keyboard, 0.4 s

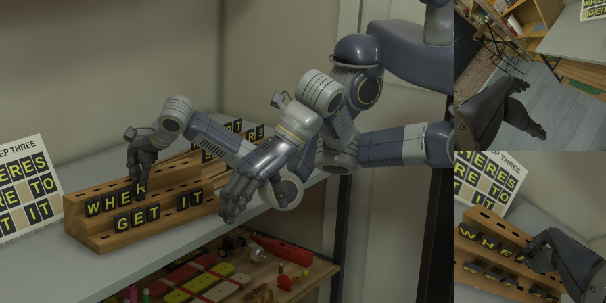R -195 724 1693, -5 100 6, -62 -8 78, 3, tips 15 38 125, 25 55 126, 6 56 125, -10 43 56, -22 42 51. L 61 582 1243, 0 100 0, 91 0 42, 96, tips 15 12 123, 21 -106 124, 4 -106 125, -13 -107 122, -28 -104 102. Base. Camera 843, 1 36 93, 100 -2 0

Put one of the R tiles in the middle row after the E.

R> d1 f9 x3
